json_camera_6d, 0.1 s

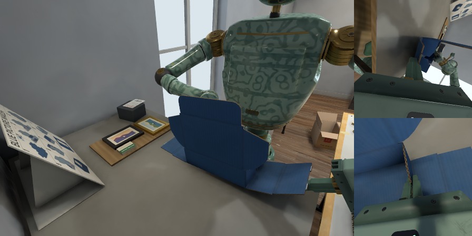R 75 129 702, -27 96 -4, -76 -18 63, 2. L 339 179 462, -62 28 73, -47 -88 -7, 0. Base. Camera 474, -5 -88 -48
{"right": {"position": [0.075, 0.129, 0.702], "rotation": [-0.598, -0.200, -0.776, -0.756, -0.181, 0.629], "gripper": 0.002}, "left": {"position": [0.339, 0.179, 0.462], "rotation": [-0.623, 0.388, -0.679, -0.474, -0.878, -0.067], "gripper": 0.000}, "base": [0.000, 0.000, 0.000]}

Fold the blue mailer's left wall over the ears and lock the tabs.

{"right": {"position": [0.076, 0.134, 0.702], "rotation": [-0.549, -0.191, -0.814, -0.765, -0.276, 0.581], "gripper": 0.000}, "left": {"position": [0.328, 0.171, 0.470], "rotation": [-0.562, 0.358, -0.746, -0.472, -0.879, -0.066], "gripper": 0.020}, "base": [0.000, 0.000, 0.000]}
